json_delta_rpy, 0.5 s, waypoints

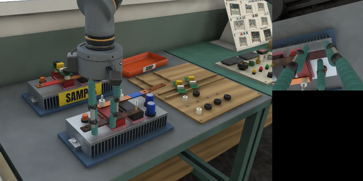R 498 -377 91, 0 1 -100, 87 50 1, 44. Camera 829 139 494, -58 -68 -45, -78 63 6

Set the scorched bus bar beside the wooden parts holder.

{"arm": {"position": {"x": -0.1, "y": -0.2, "z": 0.0}, "grip": 0.21}}
